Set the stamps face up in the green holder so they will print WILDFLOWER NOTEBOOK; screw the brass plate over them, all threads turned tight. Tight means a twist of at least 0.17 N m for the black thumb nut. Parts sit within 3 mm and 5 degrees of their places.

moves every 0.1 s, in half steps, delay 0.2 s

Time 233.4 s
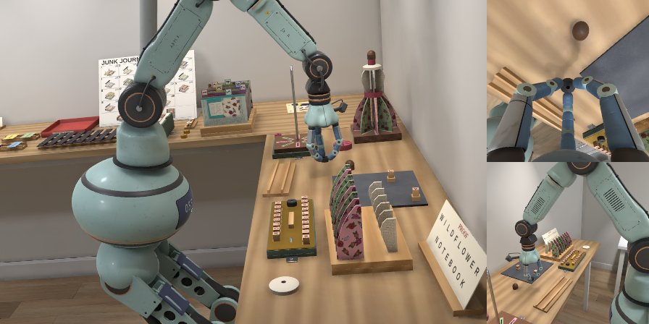C519 R538639649500600501520500402019t500483647i515509647m485509647e478514650

R462500372498450499500
R460500371499450502500
R460500368499448502500
R460502371497450500500
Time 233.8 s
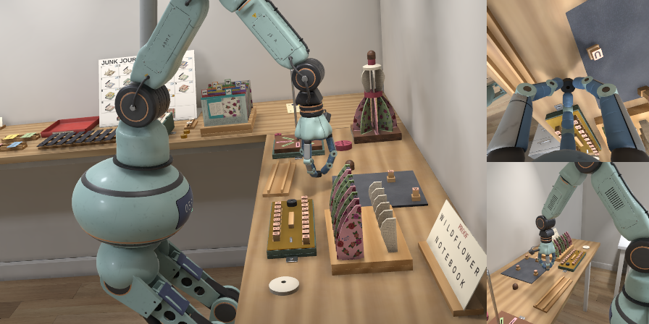C519 R529639621501600501554500416019t500483647i515509647m485509647e474512639

R462500372497450500500
R463500370497448500500
R461502366500448500500
R462502369500450500500
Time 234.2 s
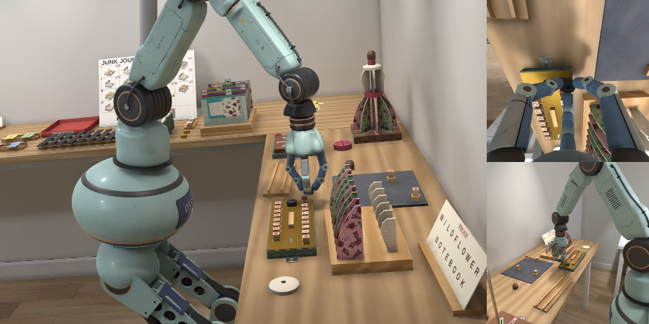C519 R521639596500600501578500437019t500483647i515509647m485509647e471514627

R460500371497450500500
R462500372497450500500
R467502388497456500500
R473504409497464500500
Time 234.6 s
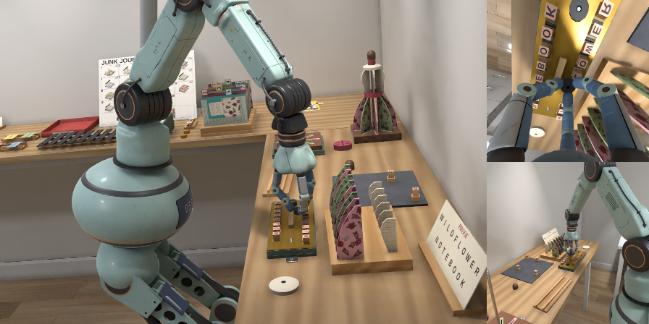C519 R512639568500600501596500471019t500483647i515509647m485509647e470519613

R484508443497478500500
R493514477500490500500
hold
R502504501
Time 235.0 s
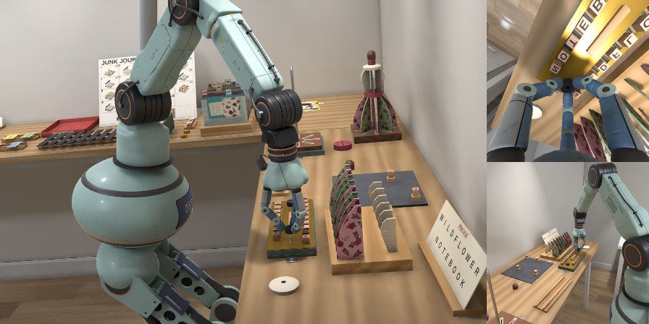C519 R506640545500600500600500501019t500483647i515509647m485509647e468525603

R502500501497500500500
hold
hold
R500502500
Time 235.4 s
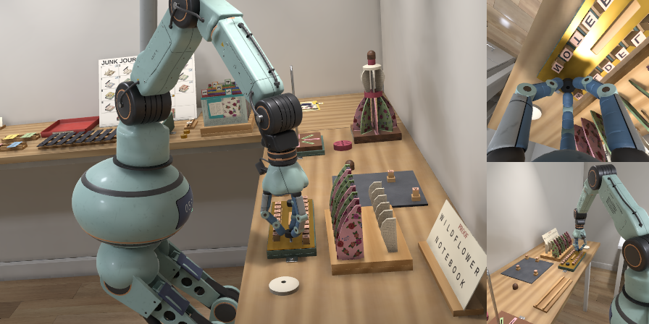C519 R505641544500600500600500503019t500483647i515509647m485509647e468526602

R503504500
R503506500
R500506500
R500506500
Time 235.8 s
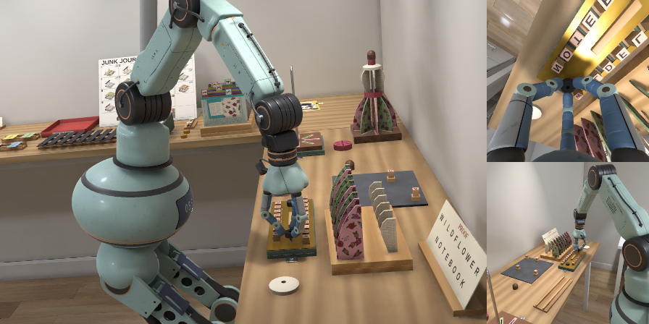C519 R505642544500600500600500503019t500483647i515509647m485509647e469526602

R500508500
R500510500
R500508500
R500506500
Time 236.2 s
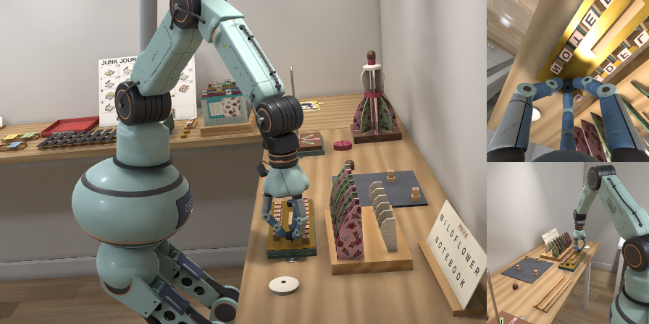C519 R505643544500600500600500503019t500483647i515509647m485509647e469527602

hold
Rt500501500i499501499m499501501
Rm498501501
Rt500494500i503503499m493504501
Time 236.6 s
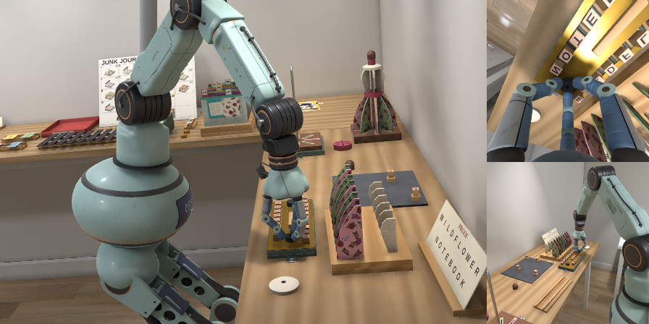C519 R505644544500600499600500503018t500482647i515508647m486508646e469527601

Rt500490498i505504499m491505499
Rt500488498i507504500
Rt500496499i504501500m498501499
Rt500503501i500500501m502499501
Rt500506501i498499500m503498501
